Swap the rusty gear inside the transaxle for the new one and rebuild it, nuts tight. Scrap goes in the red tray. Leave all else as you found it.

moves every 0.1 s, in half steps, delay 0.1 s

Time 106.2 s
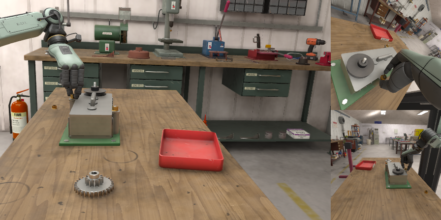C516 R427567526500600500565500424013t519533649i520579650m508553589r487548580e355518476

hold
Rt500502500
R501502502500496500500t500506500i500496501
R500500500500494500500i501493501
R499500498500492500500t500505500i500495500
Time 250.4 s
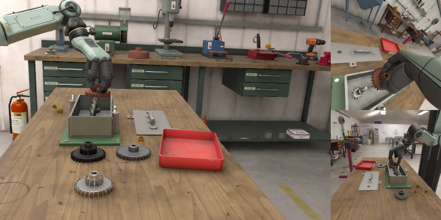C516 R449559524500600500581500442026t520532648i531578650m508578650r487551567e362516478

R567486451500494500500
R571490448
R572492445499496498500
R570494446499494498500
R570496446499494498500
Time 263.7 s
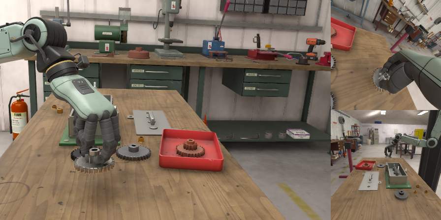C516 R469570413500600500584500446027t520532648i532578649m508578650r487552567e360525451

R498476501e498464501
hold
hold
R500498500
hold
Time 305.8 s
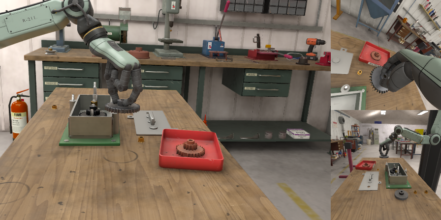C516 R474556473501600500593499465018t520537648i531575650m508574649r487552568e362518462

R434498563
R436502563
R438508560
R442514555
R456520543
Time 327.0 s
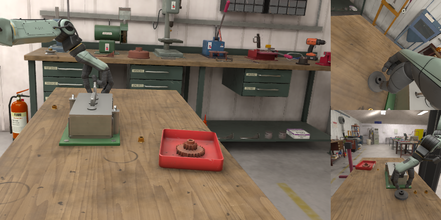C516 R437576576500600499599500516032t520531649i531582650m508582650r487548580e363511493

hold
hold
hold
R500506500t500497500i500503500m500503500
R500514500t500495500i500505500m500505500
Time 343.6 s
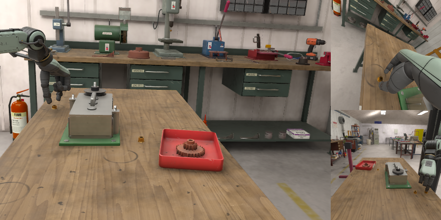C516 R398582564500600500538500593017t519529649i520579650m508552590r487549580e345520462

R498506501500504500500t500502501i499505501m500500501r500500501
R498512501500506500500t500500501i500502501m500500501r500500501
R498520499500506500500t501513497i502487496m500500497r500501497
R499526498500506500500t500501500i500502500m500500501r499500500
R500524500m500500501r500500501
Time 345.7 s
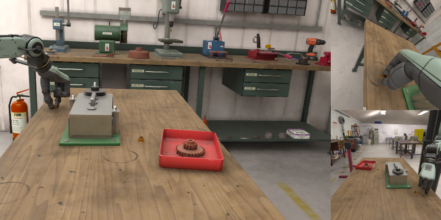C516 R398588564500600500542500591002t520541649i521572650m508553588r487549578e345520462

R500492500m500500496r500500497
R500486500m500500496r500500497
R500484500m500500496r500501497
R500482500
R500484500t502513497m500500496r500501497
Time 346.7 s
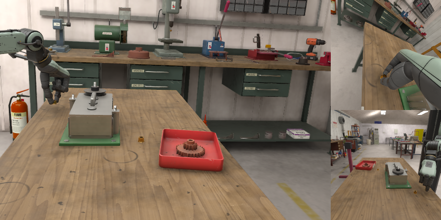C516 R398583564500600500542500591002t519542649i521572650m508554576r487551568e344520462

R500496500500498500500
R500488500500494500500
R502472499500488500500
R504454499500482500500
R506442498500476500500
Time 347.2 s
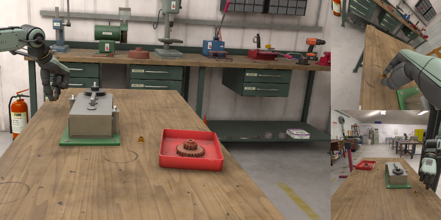C516 R398578564500600500536500593002t519542649i521572650m508554576r487552567e344520462

R509436495501470502500
R514434492501466502500
R522436490500464500500
R527444486498464501500
R533450483498466501500
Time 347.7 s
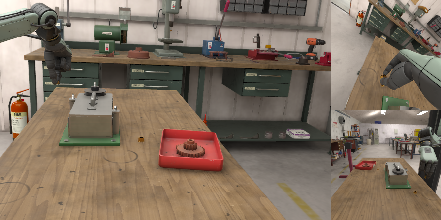C516 R402561562501600501507499600002t519542649i521572650m508554576r487552567e349519466

R538456481499466502500
R546464477499466502500
R553474473498466501500
R560482469498466501500
R567488465498466501500
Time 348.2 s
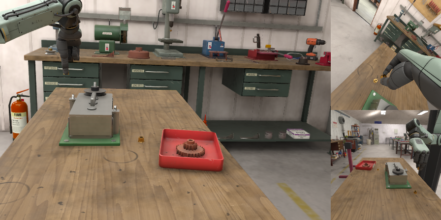C516 R414551556500600500474500597002t519542649i521572650m508554576r487552567e361517474

R573494464500466500500
R574500461500466500500
R574502461498466501500t503513496
R567504465498468501500
R558506470498472501500
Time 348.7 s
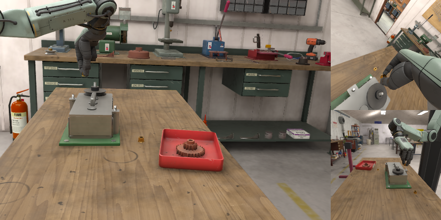C516 R434551546500600501445499583002t520542649i521572650m508554576r487552567e380510480

R544506478498478499500
R525506487499484498500
R511504495
R503502497500498500500
R500500500
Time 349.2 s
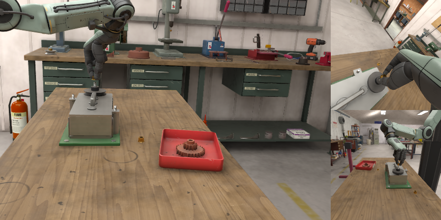C516 R442552542500600500433499574002t520542649i521572650m508554576r487552567e391503483

hold
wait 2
R500504500
R500510500
R500512500
R500512500
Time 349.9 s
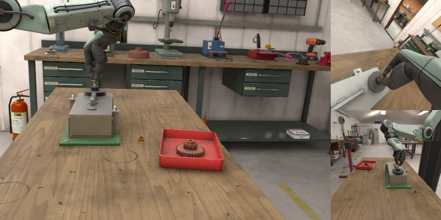C516 R442554542500600500432500574002t520542649i521572650m508554576r487552567e391503483

R500510500
R500508500
R500504500499500498500
hold
R498500501
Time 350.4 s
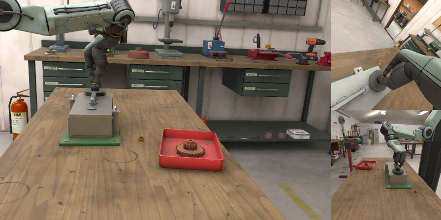C516 R442556542500600500432500574002t520542649i521572650m508554576r487552567e391503483

hold
hold
R500504500
R500506500
R500506500
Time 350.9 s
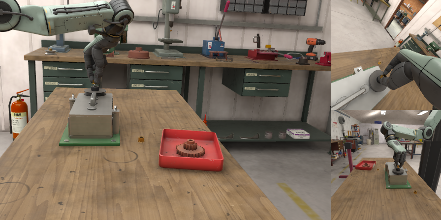C516 R442557542500600500432500574002t520542649i521572650m508554576r487552567e391504483

R500506500500502500500
R498504501500512500500
R498502501500522500500
R498502501500534500500
R498502501500546500500
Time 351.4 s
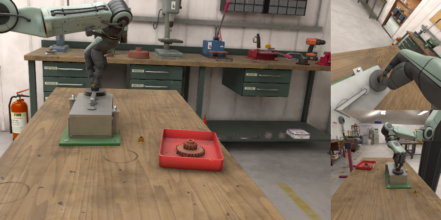C516 R442557542500600500439500579002t520542649i521572650m508554576r487552567e389505481

R498502501500562500500
R498502501500578500500
R498502501500584500500
R498502501502580499500
R498502501501576498500
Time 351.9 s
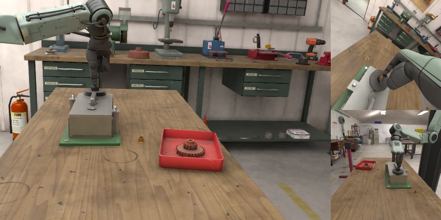C516 R442557542499600499496501600002t520542649i521572650m508554576r487552567e373513473

R498502501499574498500
R499502502500570500500
R500502500500566500500
R500502500499564498500
R499502502499560498500
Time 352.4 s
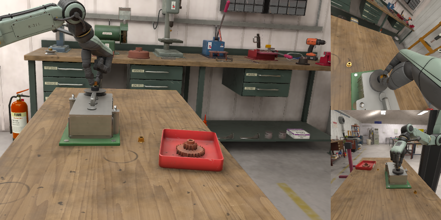C516 R442558542499600500559501581002t520542649i521572650m508554576r487552567e359518468

R498502501499558498500
R500502500499560498500
R501502502500560500500
R501502502500562500500
R500502500500564500500
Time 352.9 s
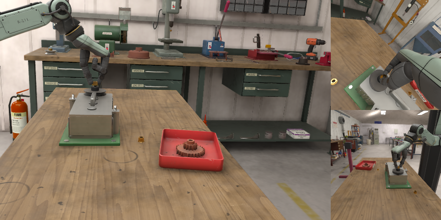C516 R442558542500600500593500536002t520542649i521572650m508554576r487552567e354518469

R500502500498568501500
R501502502498572501500
R501502502498576501500t501513496
R500502500498580501500
R500502500498582501500
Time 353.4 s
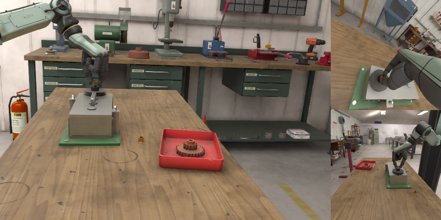C516 R442558542500600501596500471002t520542649i521572650m508554576r487552567e359516480

R500502500499584502500
R500500500499578502500
R500500500499548502500
R500500500499516502500
hold
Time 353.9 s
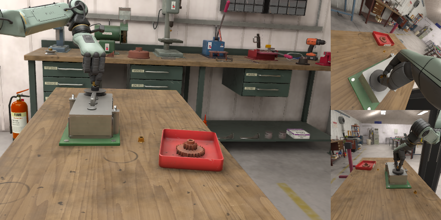C516 R442558542500600500556500417002t520542649i521571650m508554576r487552567e370508496

hold
R500502500500496500500t501507498i501493498
R500504500500492500500t499500500i500499500
R500502500500484500500i500501500
R500502500500474500500t500499500
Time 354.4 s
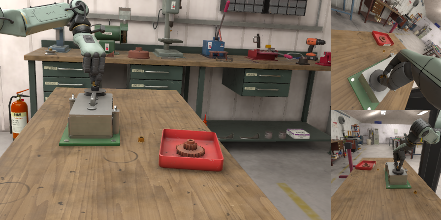C516 R442558542500600500558500418003t520541649i521572651m508554576r487552567e370508496

R500504500500454500500i500501500
R500502500500432500500t500499500i500501500
R499500498500422500500t500495500i499505500m500500501r500500501
R498498499502422499500t499493499i499507499m500501504r500498505
R499498498502426499500i499505499m500498508r500497508
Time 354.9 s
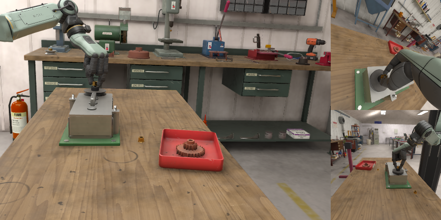C516 R442558542499600499589500455008t520538649i521575651m508554576r487552568e362514484

R500500500502428499500t500498500i500501500m500498509r500497508
R501500502502432499500i500499500m500499507r500499506
R500500500502436499500m500501504r500500504
R500500500502438499500m500500503r500500503
R502498499502440499500
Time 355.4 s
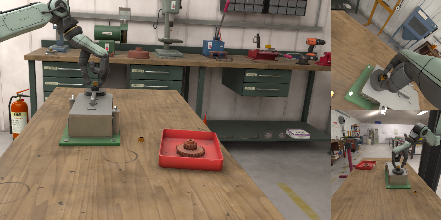C516 R442558542499600499598501520014t519533649i521579650m508553587r487548578e355518471

R502498499502444499500m500500502
R500500500502444499500
R500500500502444499500
R500500500502444499500
R500500500500444500500
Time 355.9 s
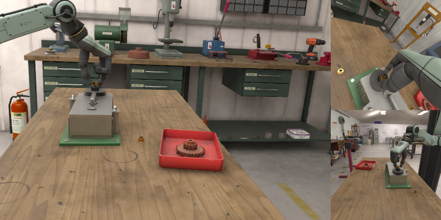C516 R442558542500600500573500568014t519533649i521579650m508553589r487548580e356518468

R502500499501440502500
R502500499501436502500
R502500499500434500500
R500500500500432500500
R500500500501428502500
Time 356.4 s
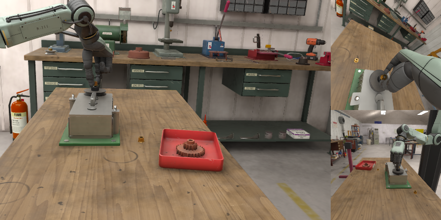C516 R442558542501600500523500597014t519533649i521579650m508553589r487548580e366516470

R500500500499424502500
R502500499498420501500
R500500500498418501500
R500498500499424502500
R500498500499452502500
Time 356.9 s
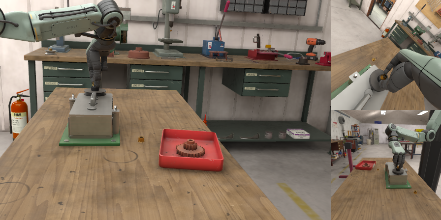C516 R442558542501600500453500588014t519533649i521579650m508553589r487548580e384508479

hold
R498500499500498500500
hold
hold
R500500500500502500500t500502500i500499500
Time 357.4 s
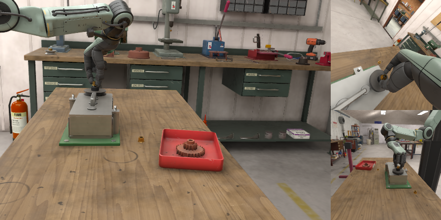C516 R442558542500600500435500576014t519533649i521579650m508553589r487548580e390504482

R501500502500504500500t500506500i500495500
R500500500500506500500i501492500
R500500500500508500500t500505500i500495500
R500500500500510500500t500505500i501495500
R500500500500518500500t500503499i500498499
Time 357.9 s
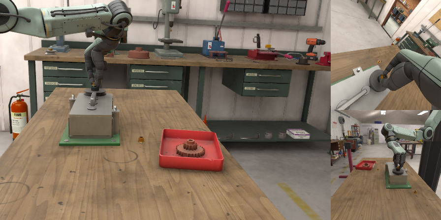C516 R442558542500600500438500579005t520539649i521573650m508553589r487548580e389505482

R500500500498544501500t500507497i501493497m500499497r500501497
R498500501500570500500t501512496i502489496m500500496r500500496
R498500499499580498500
R498498499499580498500m500500496r500500497
R498498501502576499500m500500496r500500497
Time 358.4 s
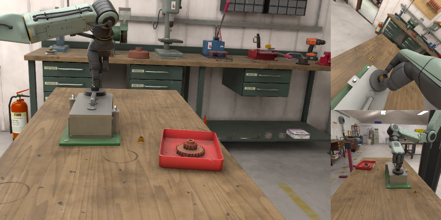C516 R442558542499600499481500598002t519541648i522571649m508553586r487548576e377512475

R500498500502572499500t503510497i501489497m500500496r500500497
R500498500499568498500m500500496r500501497
R498498501499566498500t503511497m500500496r500501497
R498498501499562498500
R498500501499560498500m500500497r500501497
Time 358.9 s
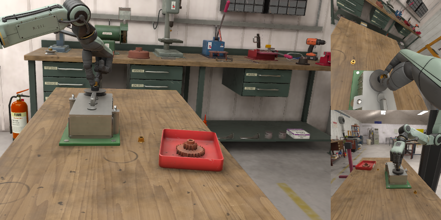C516 R442558542499600500547500588002t519541648i521571650m508553579r487549571e361517469

R498500501499558498500
R498498501499556498500m500501498r500501498
R500498500498556501500
R500500500498556501500r500501499
R499500502498556499500
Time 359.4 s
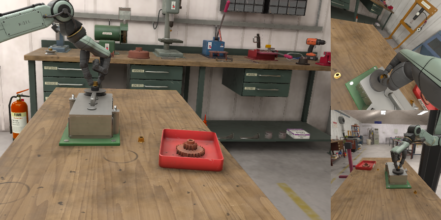C516 R442558542499600501586500550003t519541648i521571650m508554576r487551568e354519468

R499498502498558499500
R500498500498562501500
R500498500500566500500
R501500502498570501500
R501500502498574501500
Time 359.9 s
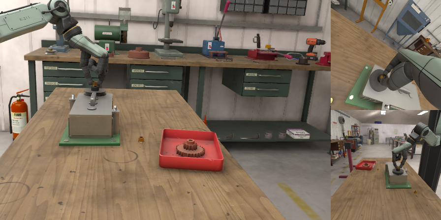C516 R442558542500600501600500495003t519541648i521571650m508554576r487551568e356517474

R501498502498576501500
R501498502498578501500
R501498502499580502500
R500498500499574502500
R500498500498546501500
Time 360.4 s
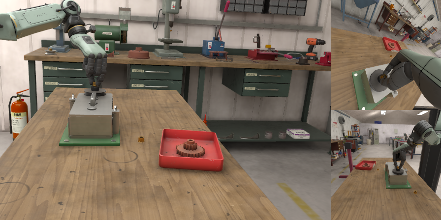C516 R442558542500600501571500430003t519541648i521571650m508554576r487551568e366511491

hold
R500498500501502502500
R500498500
Rt502508497i501492497
R500500500500496500500t500503499i500497499
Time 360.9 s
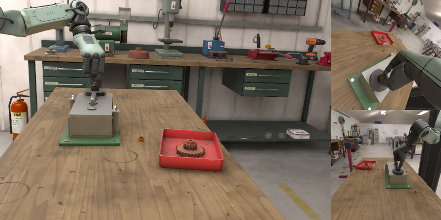C516 R442558542500600500555500417003t519541648i521571650m508554576r487551568e370508496

R500500500500492500500t500499500i500501500
R500498500500486500500
R500500500500476500500i500501500
R498500501500452500500t500499500i500501500
R498502501500430500500t500497500i500503500
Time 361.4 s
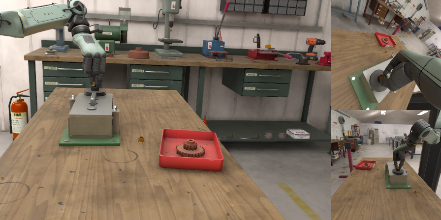C516 R442558542500600500564500424005t519539649i521573650m508554576r487551568e368509494

R498500499500424500500t500494500i499505500m500499503r500499503
R499500498500424500500t500496500i499506500m500497505r500498507
R499500498502424499500i499503500m500499509r500497508
R499500498502428499500r500498508
R500500500502432499500i500499500m499500505
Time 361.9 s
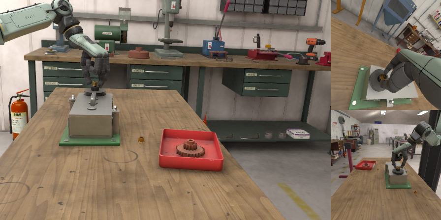C516 R442558542499600499598500482012t519534649i520579650m509552581r487549574e358516478

R500500500502436499500m499499504r500500503
R499502498502440499500m500500503
R500502500502442499500m500501503r500500501
R500500500502442499500
R502500499500444500500
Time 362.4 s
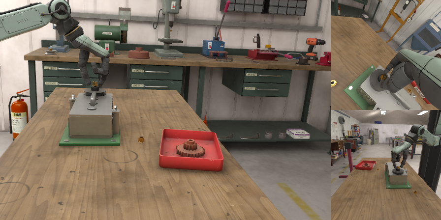C516 R442558542500600499591500541012t519534649i520579650m508552588r487548579e354518469

R502500499500446500500
R500500500501444502500
R500500500501442502500
R500500500502440499500
R499500498500438500500
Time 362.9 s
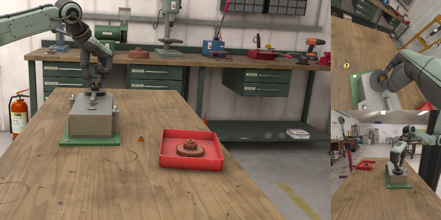C516 R442558542500600499557500582013t519534649i520579650m508552589r487548579e359518468

R499500498501434502500
R500500500501430502500
R502500499498428501500
R502500499498424501500
R500500500499420502500
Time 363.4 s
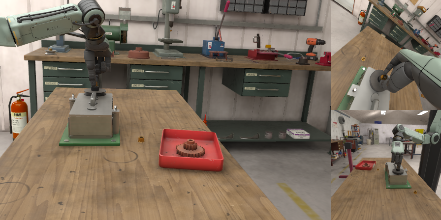C516 R442558542501600500496500600013t519534649i520579650m508552589r487548579e372514473

R500500500499418502500
R500500500499424502500
R500498500499452502500
R498498501
R498500501500498500500
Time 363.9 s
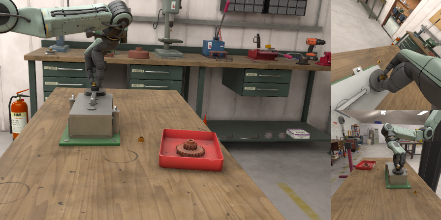C516 R442558542500600500436500577013t519534649i520579650m508552589r487548579e390504482

R498500499
hold
Rt500501500i500498500
R502502499500502500500t501505500i501495500
R500500500500504500500
